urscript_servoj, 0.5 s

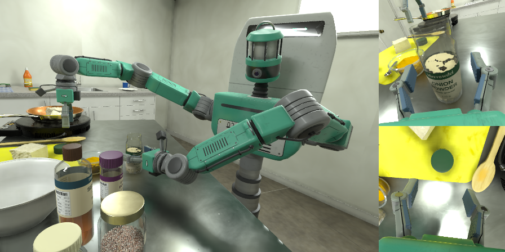R joints 127 46 47 58 -62 -91 -145, 592 -553 122, 0 0 -100, -54 -84 0, 76. L joints 109 -9 45 76 82 -41 35, 510 -249 69, -3 -100 -9, -100 3 0, 88. Torso joints 226. Base. Camera 942 285 356, -78 -56 -26, -60 79 9
servoj([2.2146, 0.8024, 0.8142, 1.0070, -1.0768, -1.5860, -2.5275]) # right
rq_move(89) # right
servoj([1.9106, -0.1501, 0.7934, 1.3199, 1.4240, -0.7142, 0.6143]) # left
rq_move(61) # left
set_torso([0.226])
set_base([0.000, 0.000, 0.0000])

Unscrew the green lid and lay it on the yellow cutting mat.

servoj([2.2130, 0.8029, 0.8141, 1.0052, -1.0766, -1.5853, -2.5293]) # right
servoj([2.0308, 0.0237, 0.7529, 1.5150, 1.3860, -0.7680, 0.6200]) # left
set_base([0.000, 0.000, -0.0001])
